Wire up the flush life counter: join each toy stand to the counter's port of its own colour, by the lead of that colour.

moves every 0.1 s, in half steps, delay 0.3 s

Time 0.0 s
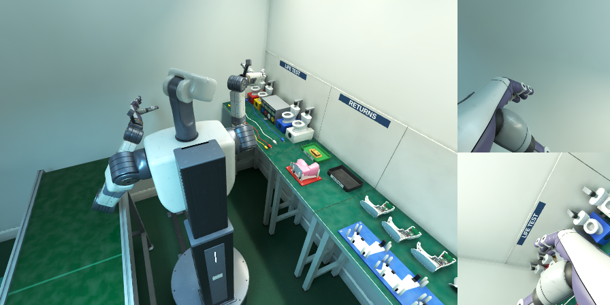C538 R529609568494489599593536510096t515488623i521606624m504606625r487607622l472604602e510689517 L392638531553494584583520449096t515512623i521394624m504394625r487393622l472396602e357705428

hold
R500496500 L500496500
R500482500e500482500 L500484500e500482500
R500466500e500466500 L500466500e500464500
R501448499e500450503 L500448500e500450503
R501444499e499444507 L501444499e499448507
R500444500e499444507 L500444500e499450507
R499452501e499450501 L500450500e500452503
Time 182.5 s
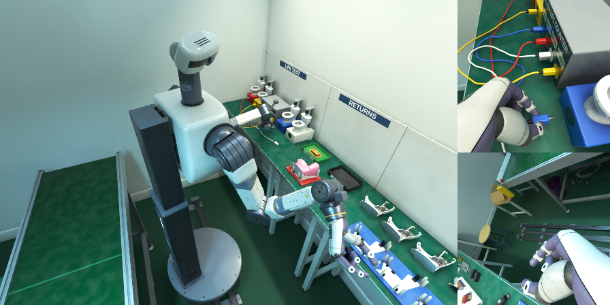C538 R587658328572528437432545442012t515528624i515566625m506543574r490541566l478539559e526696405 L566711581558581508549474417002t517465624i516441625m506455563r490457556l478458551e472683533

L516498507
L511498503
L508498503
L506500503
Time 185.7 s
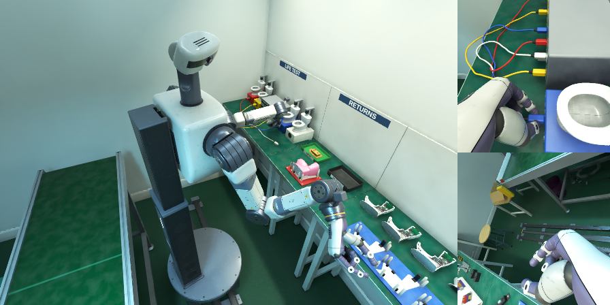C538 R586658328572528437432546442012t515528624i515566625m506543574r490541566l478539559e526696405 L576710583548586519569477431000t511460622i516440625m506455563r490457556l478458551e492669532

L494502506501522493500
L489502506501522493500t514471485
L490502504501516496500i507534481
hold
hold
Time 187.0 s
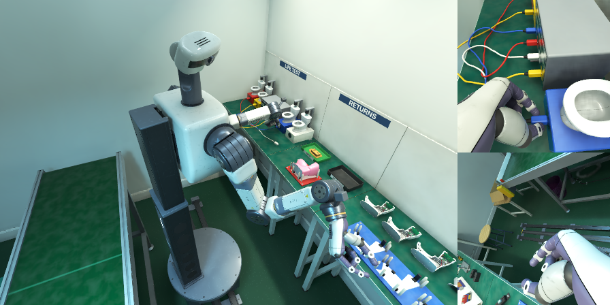C538 R587658328572528437432545442012t515528624i515566625m506543574r490541566l478539559e526696405 L574710584554584512556475421004t514466624i517439625m506455563r490457556l478458551e484675534

Lt500502500m500500504r500501504l500501503
Lm500498505l500499504
Lt500499500m500500506r500500502l501501504
L493490496l501501504
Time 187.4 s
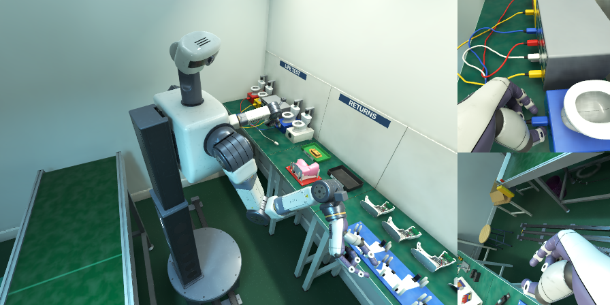C538 R587658328572528437432545442012t515528624i515566625m506543574r490541566l478539559e526696405 L574710584554584512557475421013t515473624i515434625m506456567r490460560l478460554e484675534

L479476490500502500500m500501503r500500502
L465464484503516497500r500500502e450522518
L458460477507540496500r500500502e419530529
L458462469510560496500r500500502e399530537
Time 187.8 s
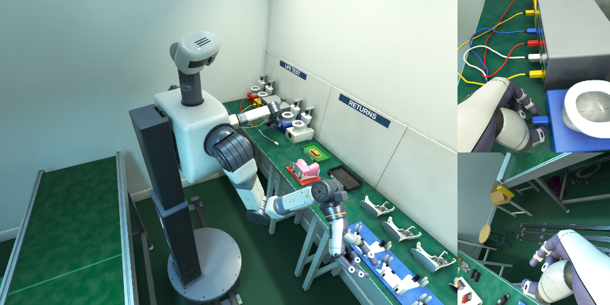C538 R587658328572528437432545442012t515528624i515566625m506543574r490541566l478539559e526696405 L573709584554584512557475421012t515472624i515434625m507456573r490460563l479461559e484675534

L463470463511570494500e398522536
L471476462511572494500e401512536
L476484462511572494500e409502536
L482492462511572494500e418494536
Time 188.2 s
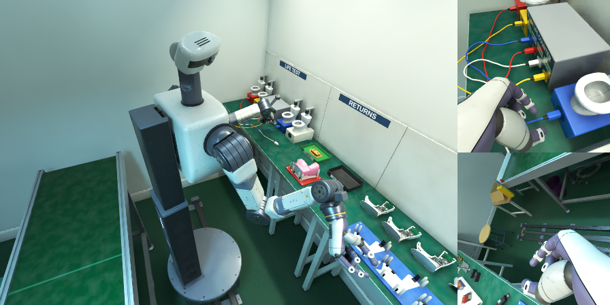C538 R587658328572528437432545442012t515528624i515566625m506543574r490541566l478539559e526696405 L566702578557582501532478408012t515472624i515435625m507457574r490460566l479461560e470680539

L485500462510572493500e423486536
L489506463510572493500e435478536
L495514466510572493500e449474536
L502520467511570492500e464470535
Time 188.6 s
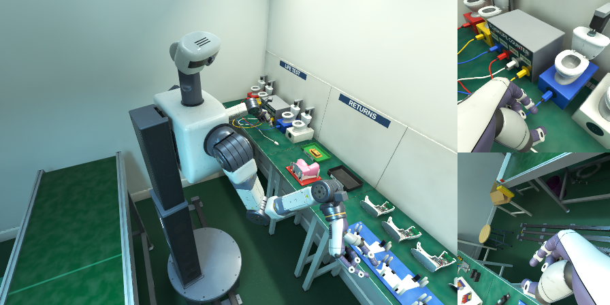C538 R587658328572528437432545442012t515528624i515566625m506543574r490541566l478539559e526696405 L561699570555581480485486402012t515472624i515435625m507457574r490460566l479461560e453681546

L507528470510570493500
L509528475510564493500
L510526482509552494500
L510524487507536496500
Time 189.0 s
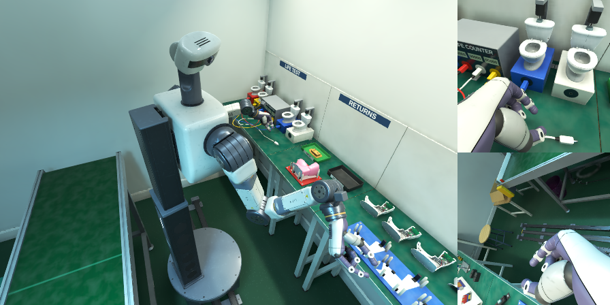C538 R587658328572528437432545442012t515528624i515566625m506543574r490541566l478539559e526696405 L560702562545581462441494420012t515472624i515435625m507457574r490460566l479461560e442676553

L509520489504518499500
L507516490500508500500
hold
L501504499500500500500
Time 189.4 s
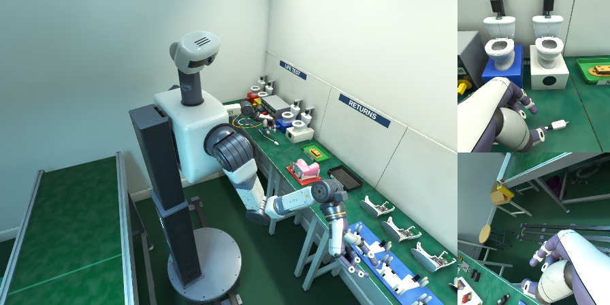C538 R587658328572528437432545442012t515528624i515566625m506543574r490541566l478539559e526696405 L561707558533582454418500442012t515472624i515435625m507457574r490460566l479461560e443672557

L500500500
hold
hold
hold
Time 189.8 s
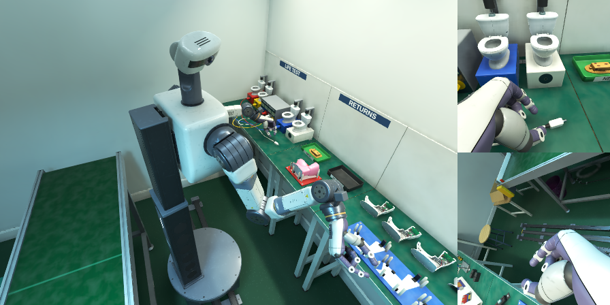C538 R587658328572528437432545442012t515528624i515566625m506543574r490541566l478539559e526696405 L562709557532582453417500444012t515472624i515435625m507457574r490460566l479461560e444672556

L510502487
L521508473500502500500
L526524466500504500500
L523536472500504500500
L513542485
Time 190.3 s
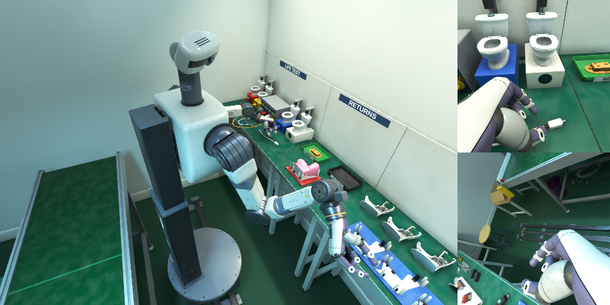C538 R587658328572528437432545442012t515528624i515566625m506543574r490541566l478539559e526696405 L563709556533582453418500443012t515472624i515435625m507457574r490460566l479461560e444672556

L504534493
L500524497
L500514500
hold
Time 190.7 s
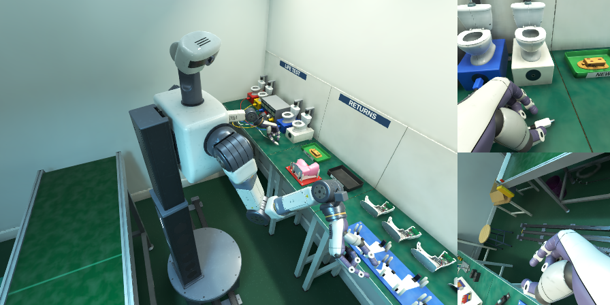C538 R587658328572528437432545442012t515528624i515566625m506543574r490541566l478539559e526696405 L567715551531582452416500445012t515472624i515435625m507457574r490460566l479461560e448675553

hold
L500500500
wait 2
Lt499496500i500504500
L500502500
Li500504500
Lt500496500i501504500
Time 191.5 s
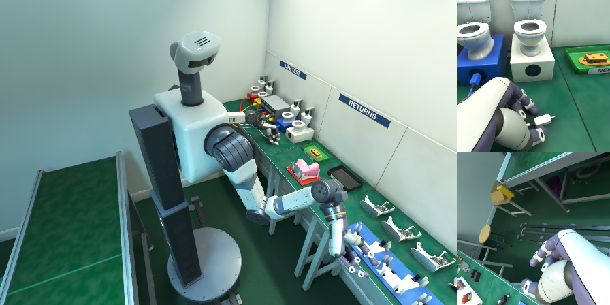C538 R587658328572528437432545442012t515528624i515566625m506543574r490541566l478539559e526696405 L567717551532582452416500445012t516472624i515435625m507457574r490460566l479461560e449676552

Li501504500
Lt499496500i500505500
Lt499495500i500505500
Lt500495498i501505498
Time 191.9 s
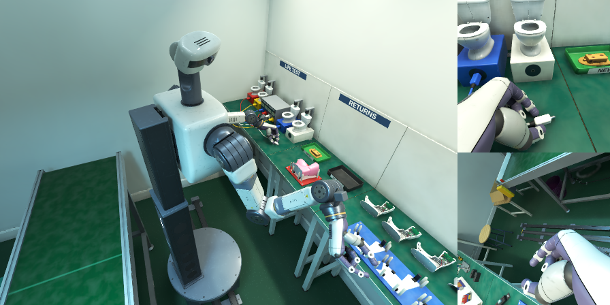C538 R587658328572528437432546442012t515528624i515566625m506543574r490541566l478539559e526696405 L567717551532582452416500445006t516469624i516439625m507457574r490460566l479461560e449676552

Lt501485494i503514494m500500498r500500498l500500498
Lt502476490i504522489m500500497r500500497
Lt501481493i503517493m500500497l501500497
Lt500489497i500509497m500500497r500500497
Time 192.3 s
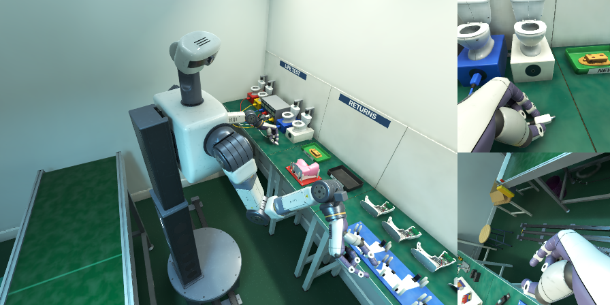C538 R587658328572528437432546442012t515528624i515566625m506543574r490541566l478539559e526696405 L567717551532582452416500445003t516467625i516442626m507457574r490460566l479461560e449676552

L500492500m500500497r500500497l501499497
L500478500i500510496m500500497
L501464501497494500500m500500497r499500497l500500498
L500462500496482501500m500500497l500500498
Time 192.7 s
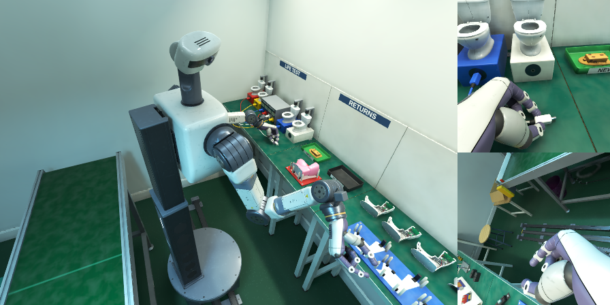C538 R587658328572528437432545442012t515528624i515566625m506543574r490541566l478539559e526696405 L567718551532582452416500445001t516466624i518443625m507457571r491460563l479461557e449676552

L500464497491466503500m500500497r500499497l500500498
L500470497490454504500
L501474499490448504500m500499498r500499498l500499498
L503478497490444504500t502488496i502512496m500499498r499499499
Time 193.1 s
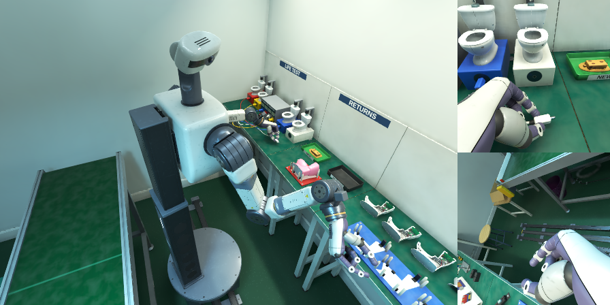C538 R587658328572528437432545442012t515528624i515566625m506543574r490541566l478539559e526696405 L567712551533581453419499441001t515466624i516443625m507456567r490460559l479460554e448676552

L504484499489444503500t502485495i502514495r499499499
L504488499489442503500t503482494i503517493m500499499r500498499l500499499
L506494500489444503500t503480492i503520491e536526451
L509496497490444504500t503478491i503522490
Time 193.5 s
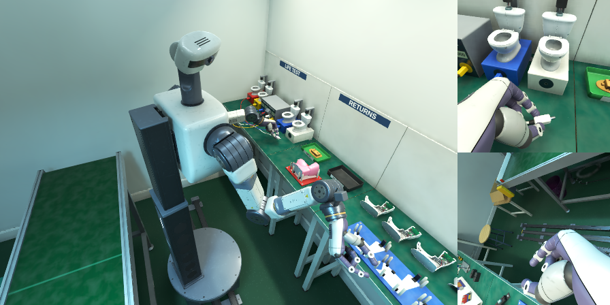C538 R587658328572528437432545442012t515528624i515566625m506543574r490541566l478539559e526696405 L567707551546580460442493419002t515466624i516443625m507456564r490459557l479459551e449682546

L511502497489444506500t504476490i504524489
L514506497489444506500i504524488
L516510499489444506500e558502462
L517514500490444504500e560488483
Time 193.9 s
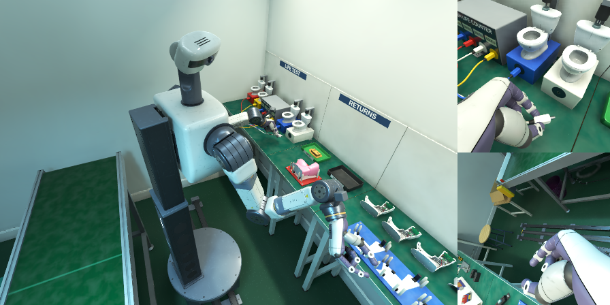C538 R587658328572528437432545442012t515528624i515566625m506543574r490541566l478539559e526696405 L569705552557578474476485404001t515465624i517443625m507455563r490457556l478458551e455687536

L518514502490448504500e554480500
L517514503491456503500t504483494i503517493e549478505
L517514503494470503500t502490497i501510496m500500499e538480507
L516516504496484501500e525482509
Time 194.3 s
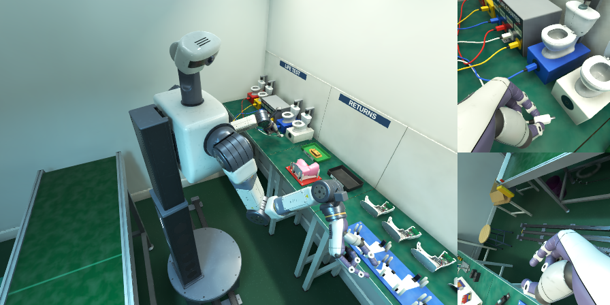C538 R587658328572528437432545442012t515528624i515566625m506543574r490541566l478539559e526696405 L572707552561578490513478403001t515465624i516443625m507455563r490457556l478458551e466688529

L513516504t502490497e514488509
L507510504
hold
hold
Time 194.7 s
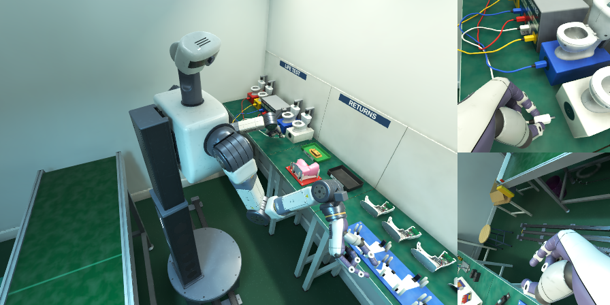C538 R587658328572528437432545442012t515528624i515566625m506543574r490541566l478539559e526696405 L575709553561579501535474410002t516465624i516442625m507455562r490457556l478458551e474684530

hold
L510498501500494503500
L518496504500488506500
L525496506500482506500
L521498504500484506500
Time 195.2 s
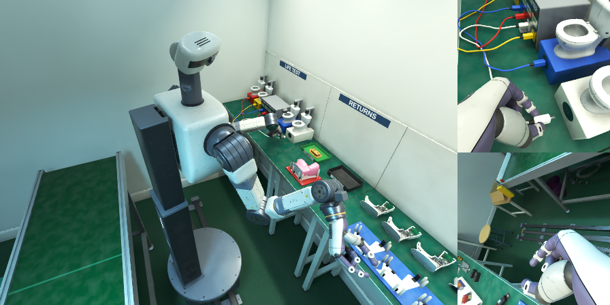C538 R587658328572528437432545442012t515528624i515566625m506543574r490541566l478539559e526696405 L576711554561579500535473410002t516465624i516442625m507455562r490457556l478458551e474683530

L518498504500490503500
L513498504
L510500504499498501500
L507500504
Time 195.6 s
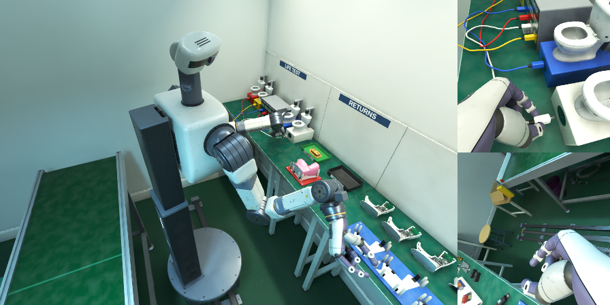C538 R587658328572528437432545442012t515528624i515566625m506543574r490541566l478539559e526696405 L580710555558581506544475414002t516465624i516442625m507455562r490457556l478458551e481680528

L506500503
L507500501
L507498501500498500500
L510500501500496500500t503489496i502512496m500500501
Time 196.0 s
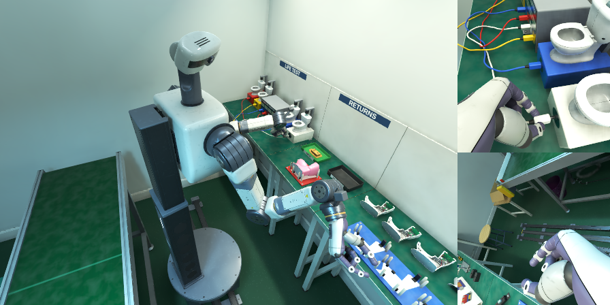C538 R587658328572528437432545442012t515528624i515566625m506543574r490541566l478539559e526696405 L582710556557582507546475415002t516465624i516442625m507455562r490457556l478458551e484679527

L510500501501492501500t504486495i503515494
L511500500500490503500t504484494i503518493
L511500500t505482493i504520491
Lt505479492i504523490
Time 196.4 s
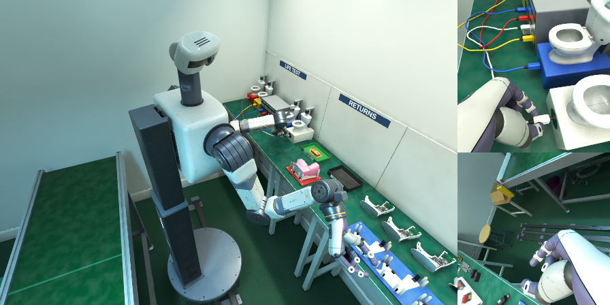C538 R587658328572528437432546442012t515528624i515566625m506543574r490541566l478539559e526696405 L582710556557582507548475416002t515465624i516442625m507455562r490457556l478458551e486678527

Lt506477491i503525488
Li499526487
Lt509478491i502525488
Li504524489
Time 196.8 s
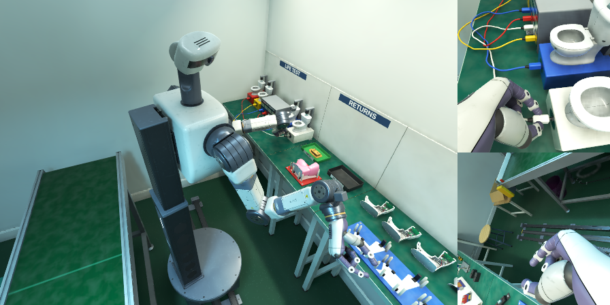C538 R587658328572528437432546442012t515528624i515566625m506543574r490541566l478539559e526696405 L583710556555583510552476418000t514463623i522443625m507455563r490457556l478458551e488677526

hold
L503502500500498500500t510470486i505530484
L504502501500494500500t510469484i505532482
L508502500499490501500t511468484i506533482
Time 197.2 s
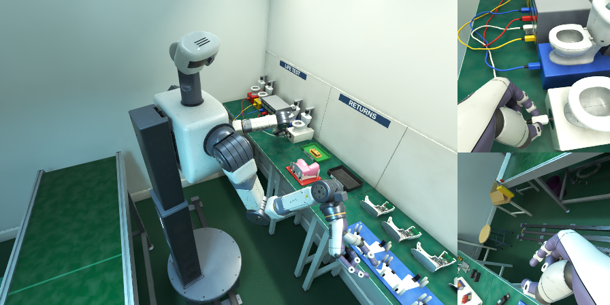C538 R587658328572528437432546442012t515528624i515566625m506543574r490541566l478539559e526696405 L584710556555583510552475418000t513464623i517443625m507455563r490457556l478458551e489676526

L510502499499488501500
L513504499499488504500
L513504502499488504500
L517504503500488503500
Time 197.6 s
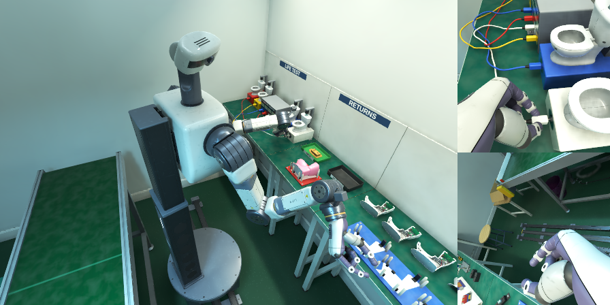C538 R587658328572528437432546442012t515528624i515566625m506543574r490541566l478539559e526696405 L584710556555583512554475420000t512463623i516443625m507455563r490457556l478458551e490676525

L518504504499488501500t513469484i507532482e527474499
L521504504499488501500e528468503
L524504507499488501500e530466502
L524506507499492501500t507469485i507534482e527472499
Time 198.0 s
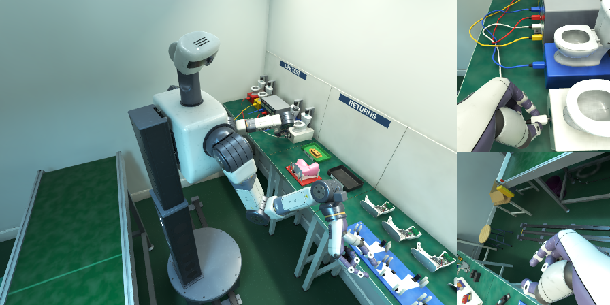C538 R586658328572528437432546442012t515528624i515566625m506543574r490541566l478539559e526696405 L584710556551584515561476425000t512463623i516442625m507455563r490457556l478458551e494673523

L517506506
L508504503500498500500
hold
L506502500t507471486i507536480
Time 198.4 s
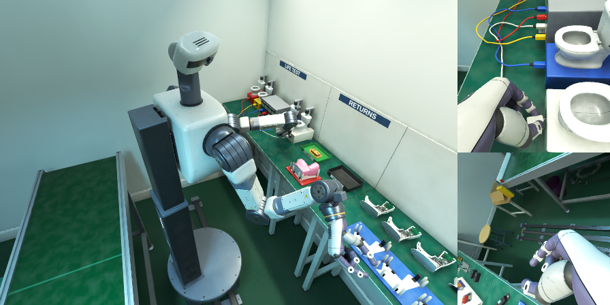C538 R587658328572528437432546442012t515528624i515566625m506543574r490541566l478539559e526696405 L587710556549585518567476430000t515463623i516442625m507455563r490457556l478458551e499668523

hold
L504502501500504500500t507472487i507534482
L499502504501514496500t507474488i506532483
L489502506501526493500t507476489i506531484
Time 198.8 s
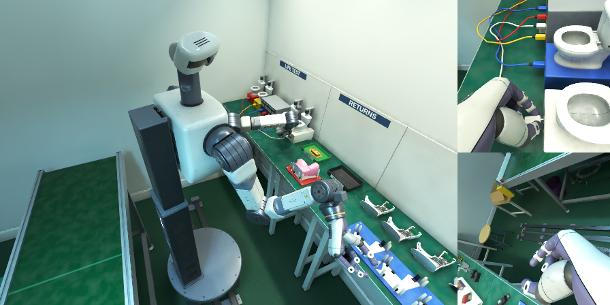C538 R587658328572528437432546442012t515528624i515566625m506543574r490541566l478539559e526696405 L587710557549585519568476430000t511461622i516441626m507455563r490457556l478458551e499667523

L467504498503530492500t507477490i506530485
L448502487503528494500t505479491i505526488
L444502483503522494500t505478491i505527488
L459500484501518496500t505477490i505528487
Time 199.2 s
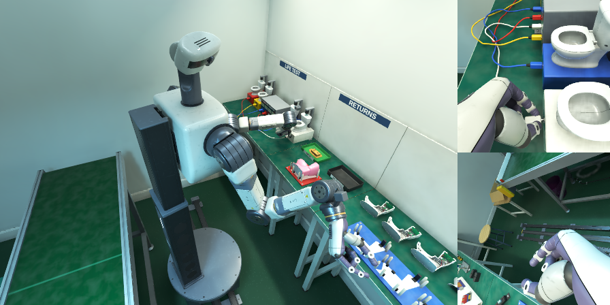C538 R587658328572528437432546442012t515528624i515566625m506543574r490541566l478539559e526696405 L587710557552584515562476425000t512462623i516441626m507455563r490457556l478458551e495671525

L480502491i505527487
Lt504484494i503520492m500500499
Lt503491497i501513495
L499500501500500500500
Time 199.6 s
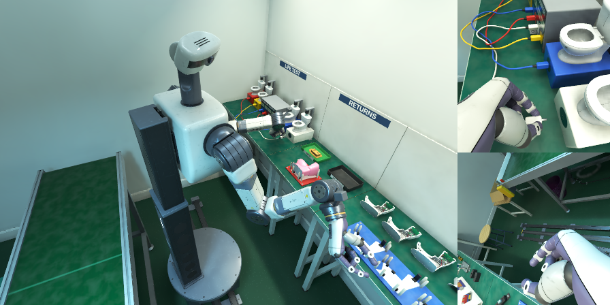C538 R587658328572528437432546442012t515528624i515566625m506543574r490541566l478539559e526696405 L578710554557582508548475416000t513463623i516442626m507455563r490457556l478458551e481680530

Lt503490497
Li502512496
hold
L497498500501506499500
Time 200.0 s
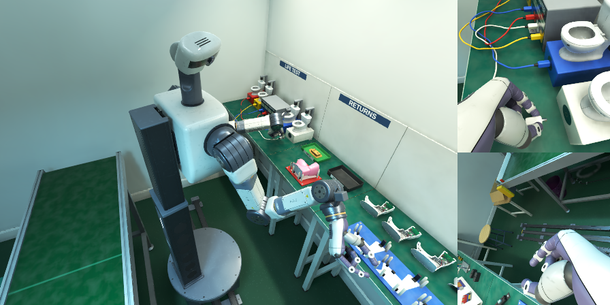C538 R587658328572528437432545442012t515528624i515566625m506543574r490541566l478539559e526696405 L577710554557582507547475415001t513464623i516442625m507455562r490457556l478458551e480680530

L492496497504512499500
L484492496504522499500
L479490493507532499500e452506534
L476492496509538497500
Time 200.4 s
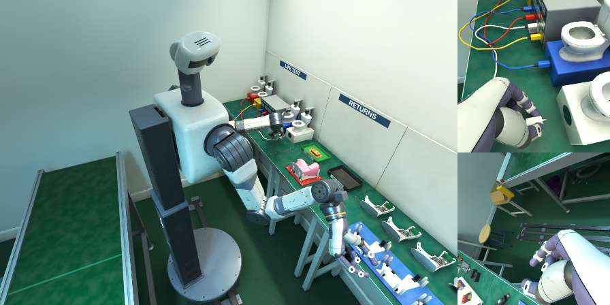C538 R587658328572528437432545442012t515528624i515566625m506543574r490541566l478539559e526696405 L577710554557582507546475415002t513465624i516442625m507455562r490457556l478458551e479680530

L477492497509540497500
L482494496509542497500
L486496497509542497500
L486500497509540497500
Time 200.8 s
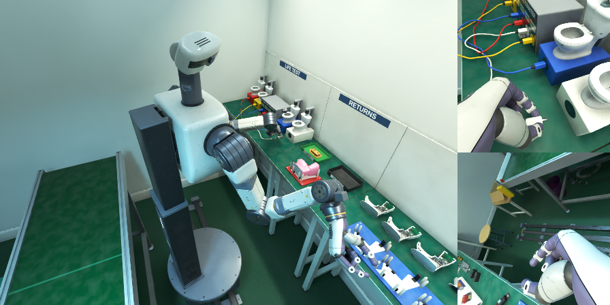C538 R587658328572528437432545442012t515528624i515566625m506543574r490541566l478539559e526696405 L573708552559581500529479407002t513465624i516442625m507455562r490457556l478458551e471682536

L489502500509540497500
L490502501509540497500t501488496i502511496m500500501e457482536
L493504501509540497500t501487496i502513496e460480536
L494508503509540497500t501488496i502511496
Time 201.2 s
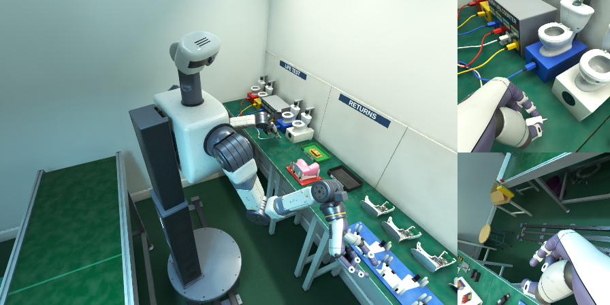C538 R587658328572528437432545442012t515528624i515566625m506543574r490541566l478539559e526696405 L570708551559580488502484401002t514465624i516442625m507455562r490457556l478458551e461682542

L496510501509540497500
L499512501509540497500t501488496i502513495
L499514501509540497500t501489497i502512496
L500516503509540497500t501488496i502513495
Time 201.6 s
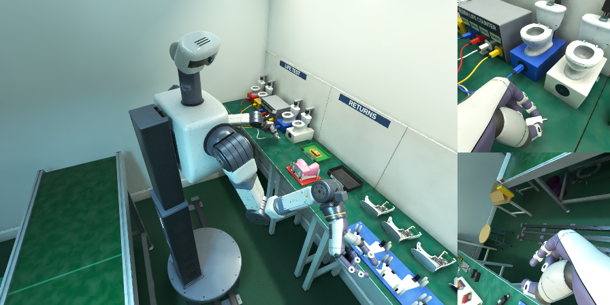C538 R587658328572528437432545442012t515528624i515566625m506543574r490541566l478539559e526696405 L568709551555580477475490404002t513464623i516442626m507455563r490457556l478458551e453678549

L500516503509540497500t501489497i502511496
L500516503506536497500t501486495i502514495
L500518503504528499500t502483494i503516494
L500518503504518499500t501489496i501511496
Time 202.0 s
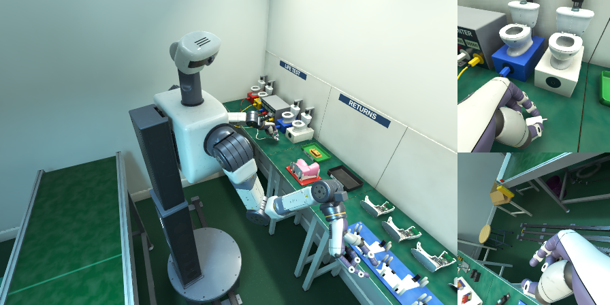C538 R587658328572528437432545442012t515528624i515566625m506543574r490541566l478539559e526696405 L568711551549581468450496413002t513465624i516442625m507455563r490457556l478458551e449674554

L500518500e500494506
L499516499t502489497
hold
L500502500
